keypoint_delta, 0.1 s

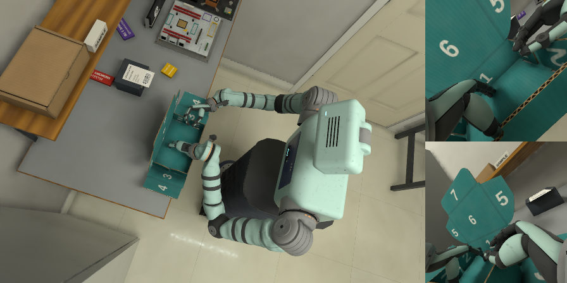R 108 1074 407, -33 11 -94, -94 -9 32, 9, tips 18 29 103, 17 53 105, 5 47 103. L 78 1127 309, -2 100 7, 95 4 -31, 81, tips 13 9 103, 18 -89 104, 3 -89 105. Base. Camera 1961, 18 94 29, 98 -19 0

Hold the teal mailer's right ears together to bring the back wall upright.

R498508501508498497492497502t495495500i500500500m499506502 L500509500498500500498499500t500497500i500500500m500501501 B500500500
